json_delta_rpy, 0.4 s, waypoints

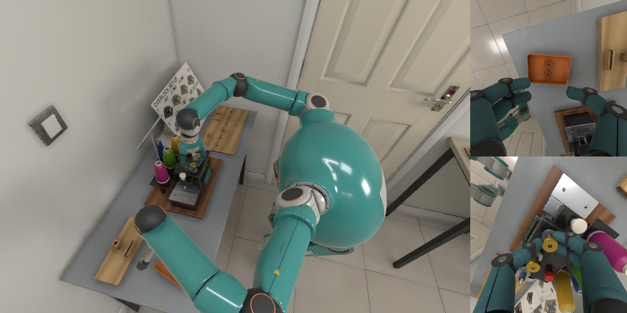R 491 89 184, 1 0 -100, 77 64 1, 14, tips 0 -16 145, 12 14 146, -12 17 146. L 422 433 170, 1 1 -100, 98 -21 0, 50, tips 0 34 131, 12 -33 132, -12 -33 132. Base. Camera 179 618 918, 17 -64 -75, -95 -30 4

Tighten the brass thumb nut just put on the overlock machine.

{"right": {"position": {"x": 1.1, "y": 0.0, "z": 0.7}, "rotation": {"roll": 0.1, "pitch": 0.1, "yaw": -51.1}, "grip": 0.00, "thumb": {"thumb_x": 0.0, "thumb_y": 14.5, "thumb_z": -5.9}, "index": {"index_x": 0.0, "index_y": -10.2, "index_z": -3.9}, "middle": {"middle_x": 0.0, "middle_y": -11.3, "middle_z": -3.9}}, "left": {"position": {"x": 0.1, "y": -0.3, "z": 0.3}, "thumb": {"thumb_x": 0.0, "thumb_y": -0.1, "thumb_z": 0.0}, "index": {"index_x": 0.0, "index_y": 0.0, "index_z": -0.3}, "middle": {"middle_x": 0.0, "middle_y": 0.3, "middle_z": -0.7}}, "base": {"forward": 0.0, "left": -0.1, "turn_left": 0.0}}
